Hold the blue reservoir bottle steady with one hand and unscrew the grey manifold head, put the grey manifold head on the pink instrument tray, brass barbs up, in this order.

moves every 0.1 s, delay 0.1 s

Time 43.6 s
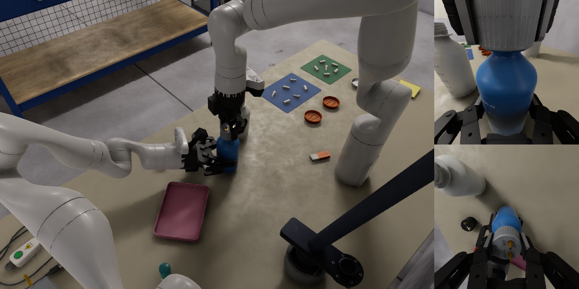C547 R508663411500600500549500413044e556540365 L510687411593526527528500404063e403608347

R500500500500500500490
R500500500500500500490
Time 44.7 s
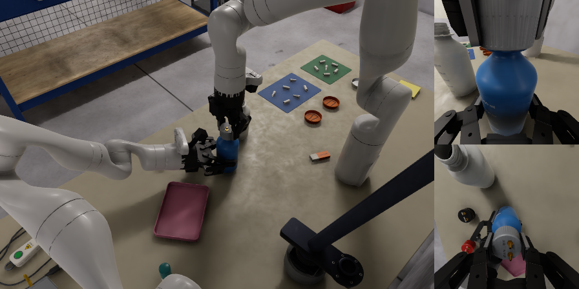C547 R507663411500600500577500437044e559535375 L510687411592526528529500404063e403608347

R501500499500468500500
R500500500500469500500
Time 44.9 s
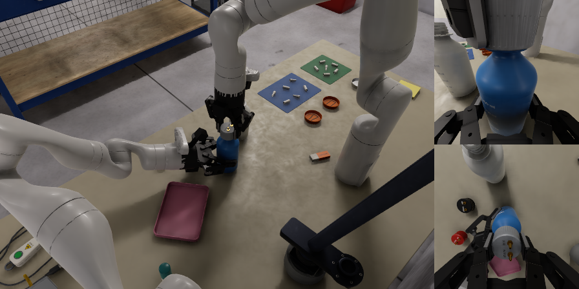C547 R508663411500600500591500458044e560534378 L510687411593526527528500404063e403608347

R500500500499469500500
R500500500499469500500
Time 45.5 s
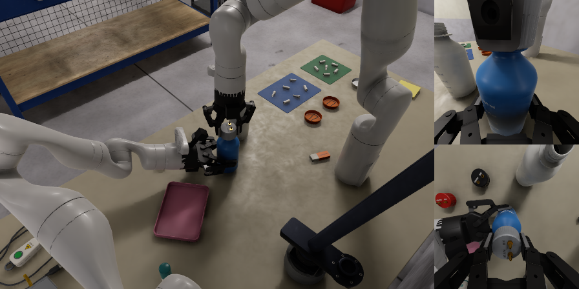C547 R508663411500600500596500527044e562531387 L510687411593526527528500404063e403608347

R500500500499469500500e504494528
R500500499500466500500e504495529
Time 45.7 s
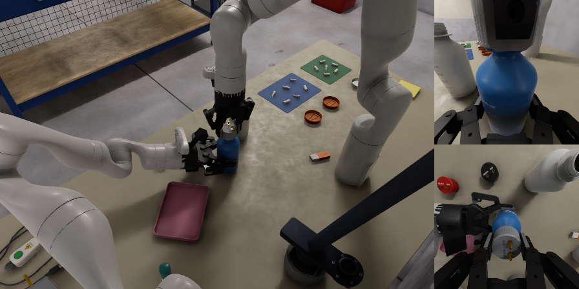C547 R508663411500600500590500543044e563531389 L510687411593526527528500404063e403608347

R500500499500464500500e504496529
R501500500499463500500e503498528
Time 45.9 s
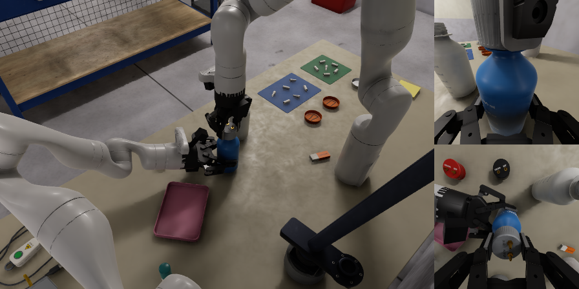C547 R508663411500600500571500570044e564529399 L510687411593526527528501404063e403608347

R501500500499462500500e502499528
R501500500500462500500e502500528
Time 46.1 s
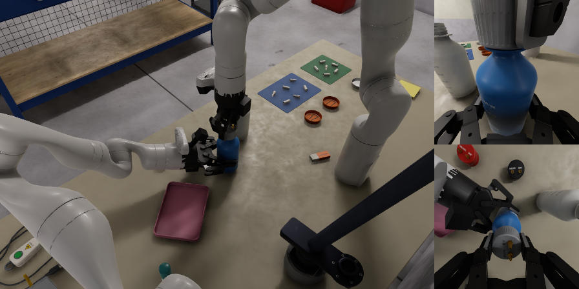C547 R508662411500600500548500588044e565529405 L510687411593526527528500404063e403608347

R500500500500462500500e501501528
R500500500500462499500e500502529
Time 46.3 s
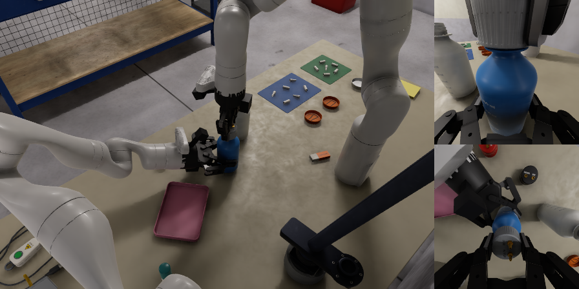C547 R508662411500600500520500598044e566529411 L510687412593526527528501404063e403608347

R500500500500462499500e500503530
R501500500500462500500e500504530
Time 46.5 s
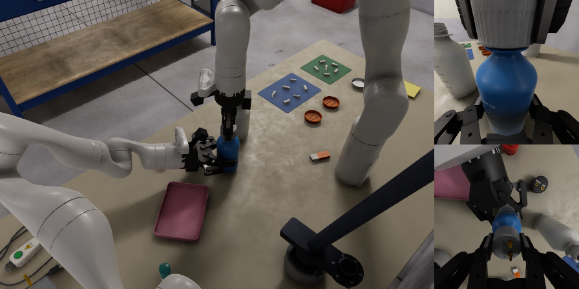C547 R508662411500600500490500600044e566530417 L510687412593526527528501404063e403608347

R501500500499463500500e499506532
R500500500500465499500e498507529
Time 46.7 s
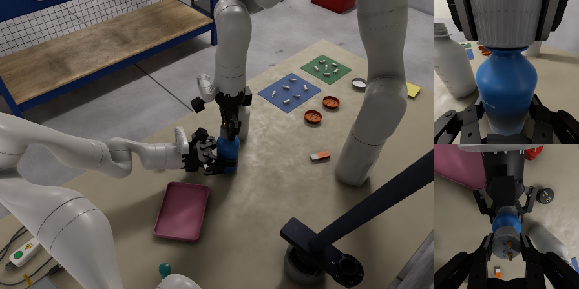C547 R508662411500600500469500595044e566530421 L510687412592526527528501404063e403608347

R500500500500468500500e498506521
R500500500500470500500
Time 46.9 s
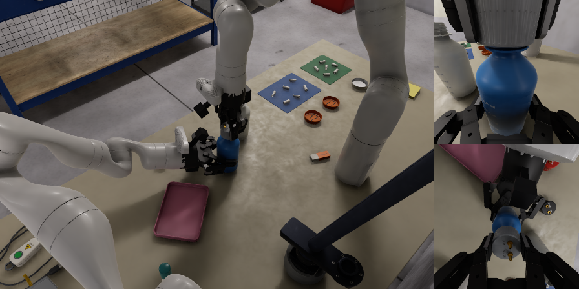C547 R508662411500600500439500579044e566532429 L510687412593526527528500404063e404608347

R500500500500470500500
R500500500500470499500
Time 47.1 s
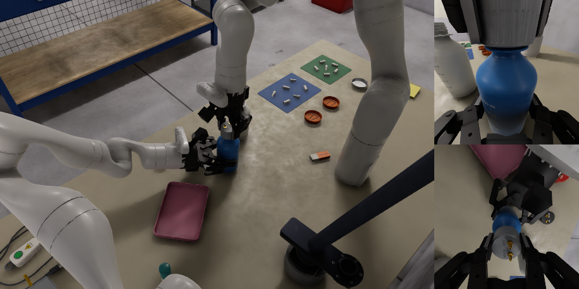C547 R508662411500600500422500563044e565533432 L510687412592527527528500404063e404608347

R500500500500470500500
R500500500500470500500
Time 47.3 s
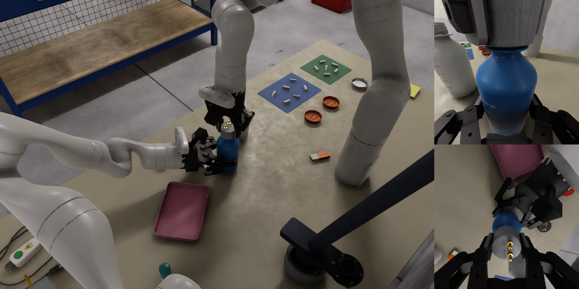C547 R508662411500600500410500543044e565534434 L510687412593526527528500404063e404608347

R500500500500470500500
R500500500500469500500
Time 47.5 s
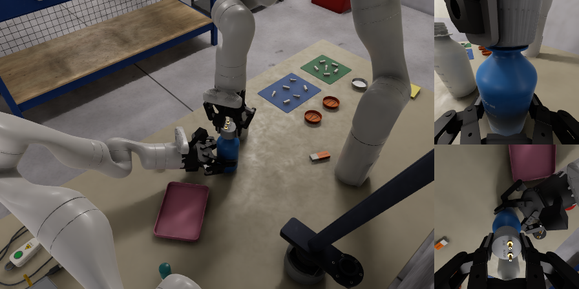C547 R508662411500600500402500521044e565535437 L510687412593526527528500404063e403608347

R500500500500468500500
R500500500500469500500
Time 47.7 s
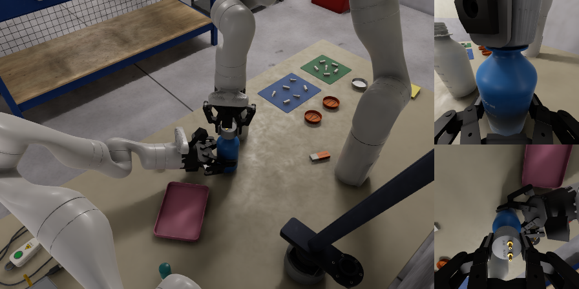C547 R508662411500600500400500497044e565536440 L510687412593526527528500404063e403608347

R500499500500469500500
R500499500500469500500
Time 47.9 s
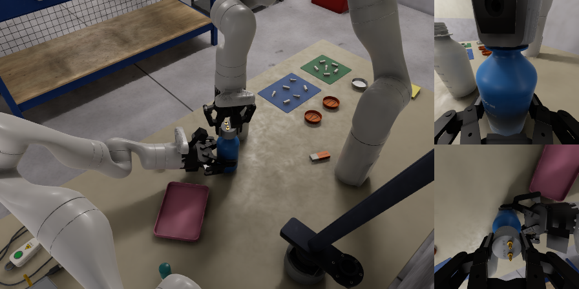C547 R508662411500600500404500473044e564537443 L510687412593526527528500404063e403608347

R499500500500469500500
R499500500500469499500
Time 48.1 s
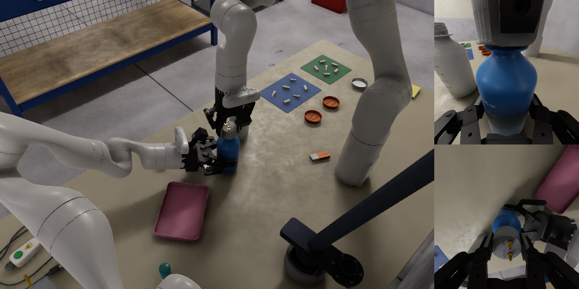C547 R508662411500600500413500451044e564539446 L510687412593526527528500404063e403608347

R500499500500468500500
R500500500500468500500
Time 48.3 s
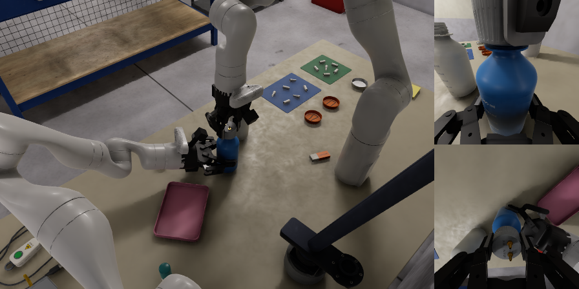C547 R508662411500600500423500436044e563540448 L510687412593526527528500404063e403608347

R500500500500469500500
R499499500500469500500
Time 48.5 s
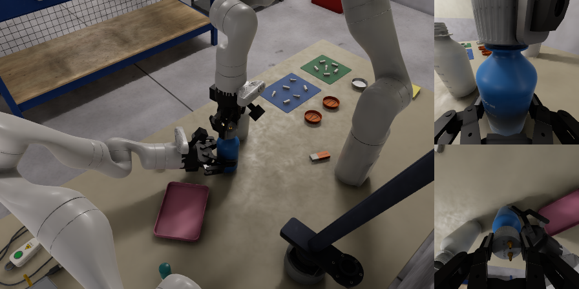C547 R508662411500600500447500415044e562543453 L510687412593526527528500404063e403608347

R500499500500469500500e492519524
R500500499500467500500e485533536
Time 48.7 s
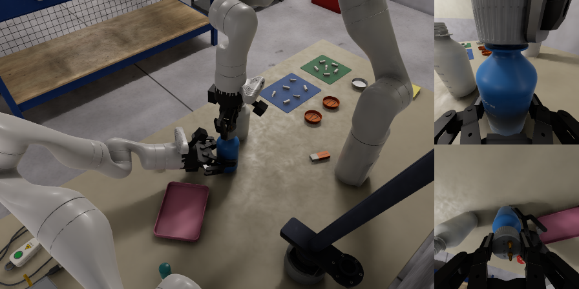C547 R508662411500600500463500407044e561545455 L510687412593526527528500404063e403608347

R500500499500462499500e478548544
R499500500500458499500e471561545
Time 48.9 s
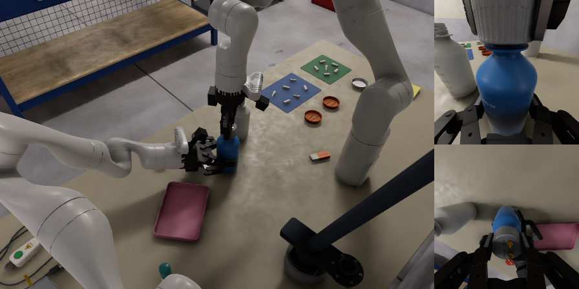C547 R508662411500600500495500400044e556557468 L510687411593526527528500404063e404608347

R499500500500459500500e468567539
R499500499500461500500e467568529
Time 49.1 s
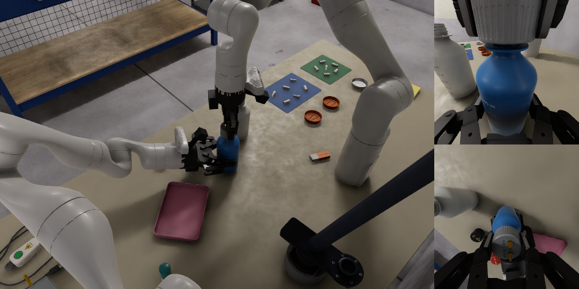C547 R508662411500600500527500404044e550572477 L510687412593526527528500404063e404608348

R499500499500466500514e470559517
R499500499500481500500e482534507
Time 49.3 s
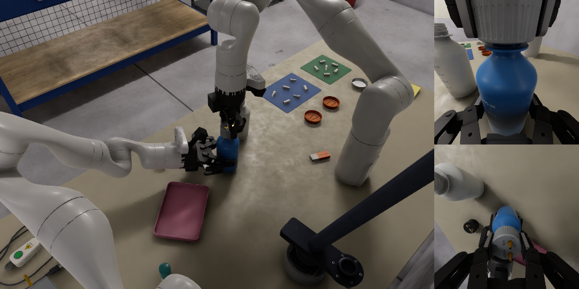C547 R508662411500600500554500416044e543585481 L510687411593526527528500404063e404608347

hold
hold
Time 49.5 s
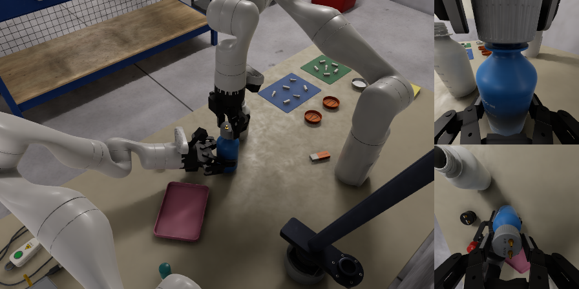C547 R507661411499600500562500422058e542588482 L510687411593526527528500404063e404608347

R501501500
hold
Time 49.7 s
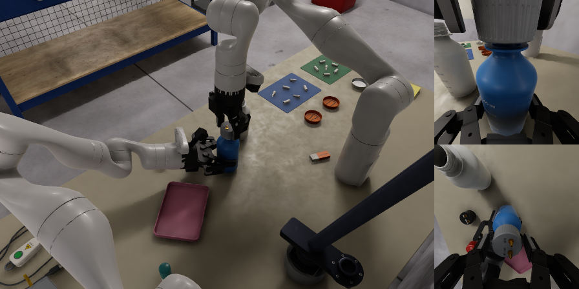C547 R508662411500600500562500422058e542588482 L510687411593526527528500404063e403608347

hold
R501500500500516499500e514471493
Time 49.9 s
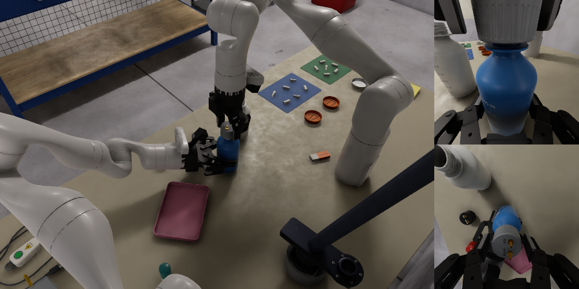C547 R508662411500600500562500422058e542588482 L510687411593526527528500404063e403608347

R501500500500533499500e527443484
R500499500500540500500e533434474
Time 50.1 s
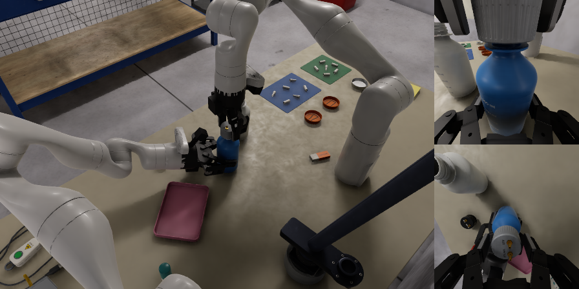C547 R508662411500600500548500412058e544582480 L510687411593526527528500404063e403608347

R500499501499542500500e534433465
R500499500499543500500e532436456
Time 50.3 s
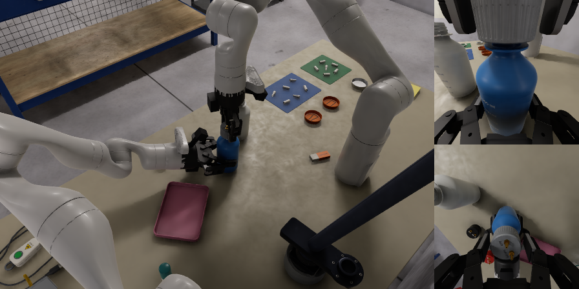C547 R508662411501600501511501401058e554561470 L510687411593526527528500404063e403608347

R500499500499544501500e528444449
R499499500499543501500e523452446
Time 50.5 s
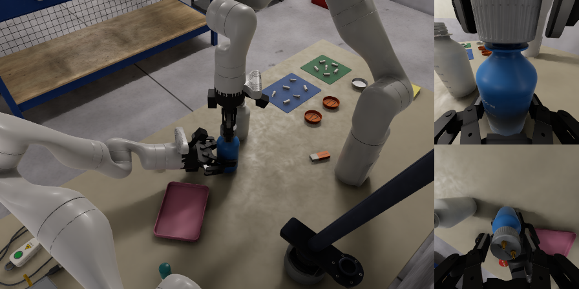C547 R508662411501600501478501402058e559548459 L510687411593526527528500404063e403608347

R499498501499540500500e518463448
R499498501499536501500e513473455
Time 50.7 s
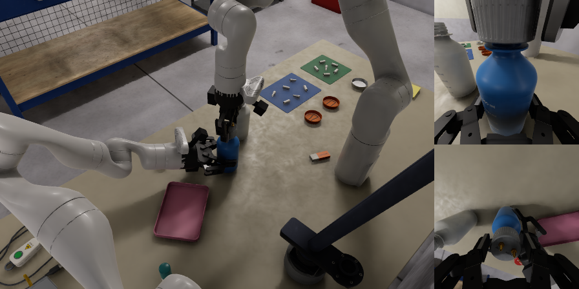C547 R508662411501600500449501414058e562540447 L510687411593526527528500404063e403608347

R500498500500533501500e509483468
R500499500500532500500e505490480
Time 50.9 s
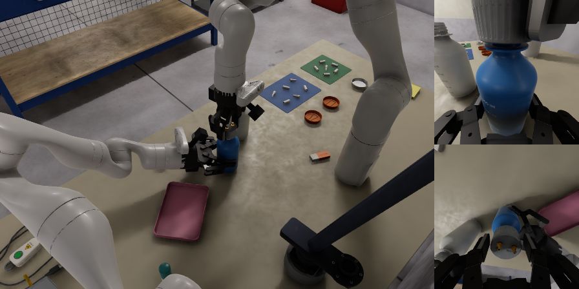C547 R508662411500600500429500430058e564536439 L510687411593526527528500404063e403608347

R500499500500531500500
R500500500500530500500
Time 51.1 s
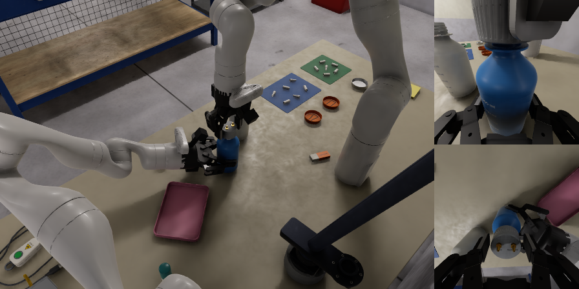C547 R508662411501600500414501449058e565534436 L510687411593526527528500404063e403608347

R500500500500530501500
R500500500500530501500
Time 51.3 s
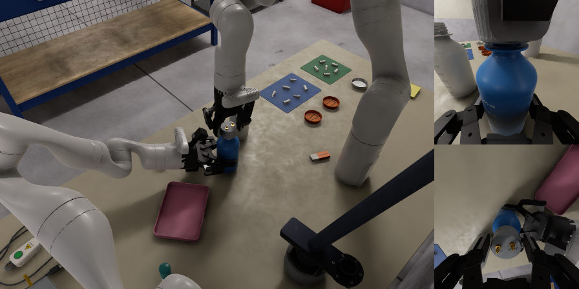C547 R508662411500600500404500471058e565533433 L510687411593526527528500404063e403608347

R501500499499529500500
R500500500500529500500
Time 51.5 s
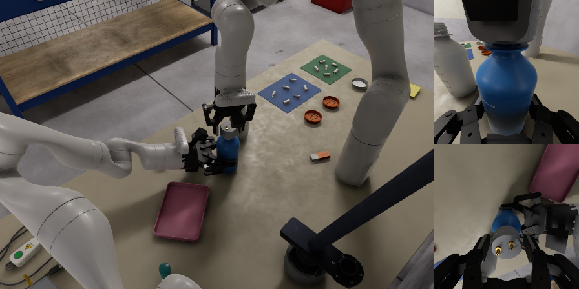C547 R508662411500600500401500488058e565533432 L510687411593526527528500404063e403608347

R499499501500529500500
R500500500500529500500
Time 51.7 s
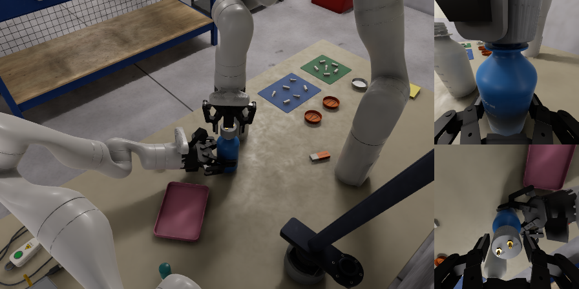C547 R508662411500600500401500516058e566532428 L510687411593526527528500404063e403608347

R500500500500530500500e501495482
R501500499500530500500e502494475
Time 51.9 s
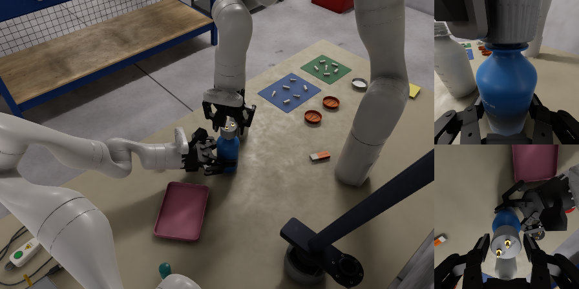C547 R508662411500600500408501539058e566531425 L510687411593526527528500404063e403608347

R500499500500532500500e502495473
R500500500500535500500e501496471
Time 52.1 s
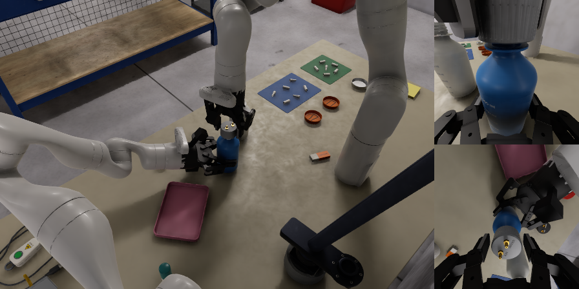C547 R508662411501600499420501560058e566530419 L510687412593526527528500404063e403608347

R500500500501537500500e501496471
R500500500501538500500e500498472
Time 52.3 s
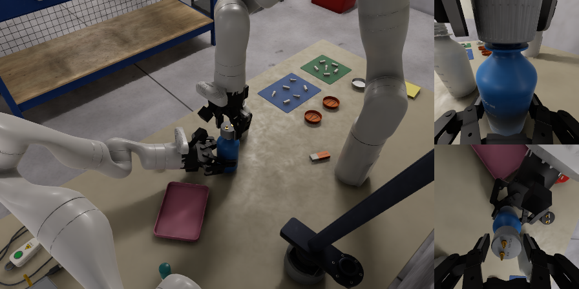C547 R508662411501600500441501580058e566529413 L510687412593526527528500404063e403608347

R500499500500538500500e500499472
R500500500500538500500e499500473
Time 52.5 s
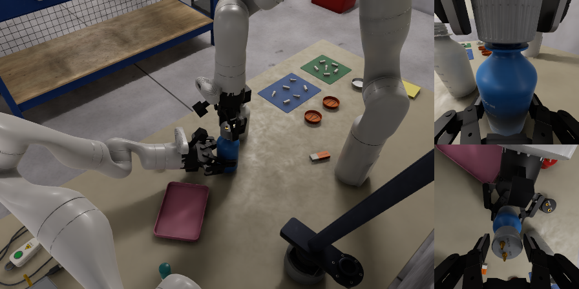C547 R508662411500600499467501594058e565529406 L510687412593526527528500404063e403608347

R500500501501538500500e498501473
R500500501501537500500e498502472
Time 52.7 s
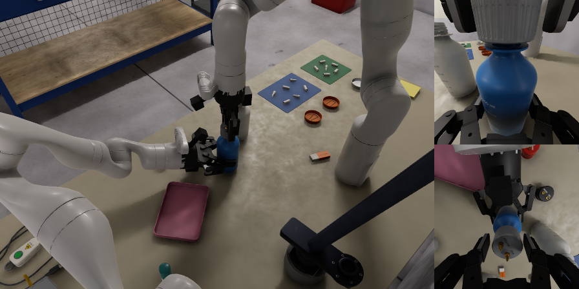C547 R508662411500600500496500600058e565529401 L510687412593526527528500404063e403608347

R501500500500537500500e497503472
R501501500500537500500e495505470
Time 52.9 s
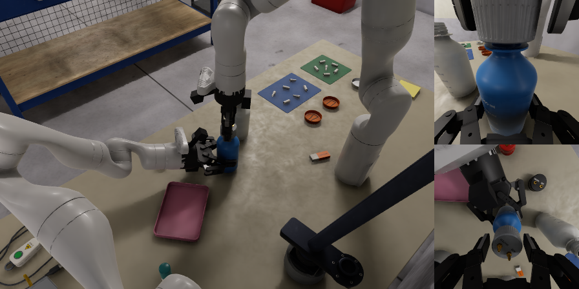C547 R508662411500600499524501597058e564529394 L510687412593526527528500404063e403608347

R500500501501536500500e494507468
R500500501501534500500e493509467
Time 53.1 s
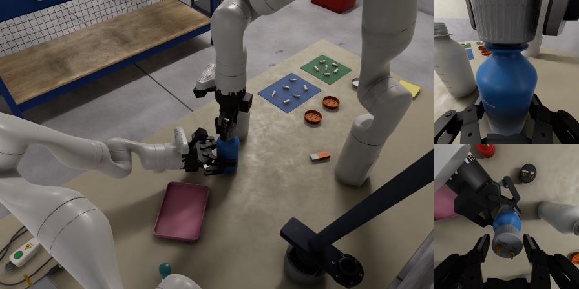C547 R508662411500600500551500586058e563531387 L510687412593526527528500404063e403608347

R500500501500533500500e492510466
R500501501500532500500e491511470
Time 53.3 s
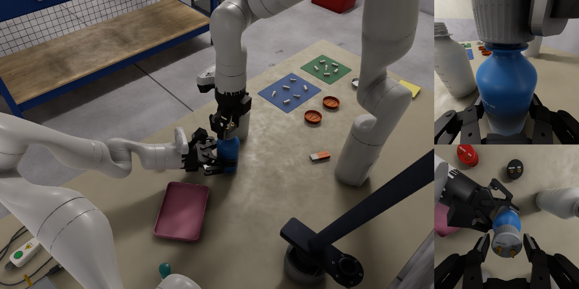C547 R508662411500600500571501570058e562533380 L510687412593526527528500404063e403608347

R499500500500531500500
R500500500500531499500
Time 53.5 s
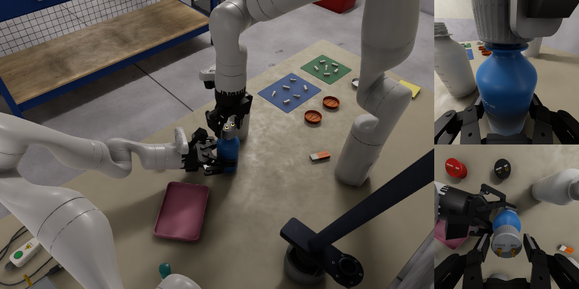C547 R508662411499600499586501551058e560535375 L510687412593526527528500404063e403608347

R500501500500531499500
R500501500501531500500
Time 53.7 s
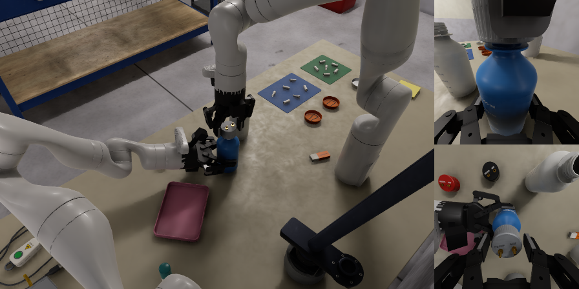C547 R508662411500600499596500529058e559536372 L510687412593526527528500404063e403608347

R500500500501531500500e494509483
R500500500500531500500e493510483
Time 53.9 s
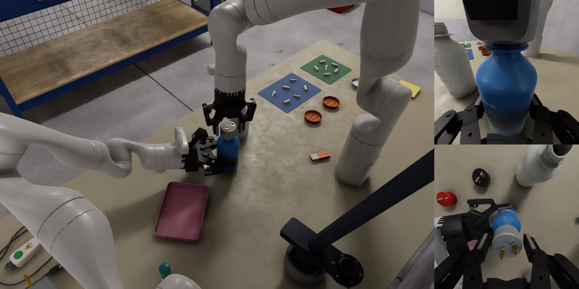C547 R508662411500600500600500505058e558538369 L510687412593526527528500404063e403608347

R500500501500531500500e492510484
R501500500500531500500e493510485
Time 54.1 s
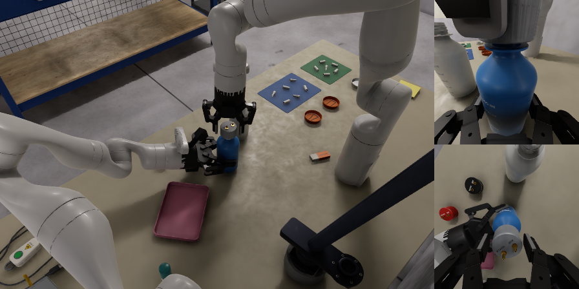C547 R508662411500600500598500481058e557540365 L510687412593526527528500404063e403608347

R500501500500531500500e491513482
R500501500500531499500e485523472
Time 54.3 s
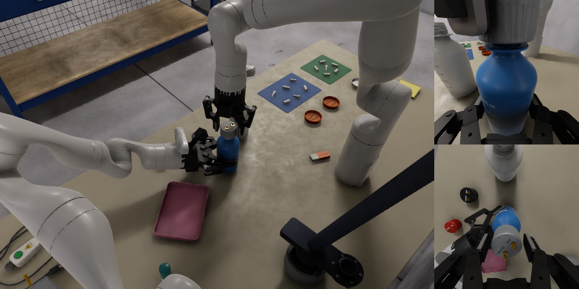C547 R508662411500600500591500457058e555543361 L510687412593526527528500404063e403608347

R501500500499533499500e477536462
R500500500499538500500e470550456
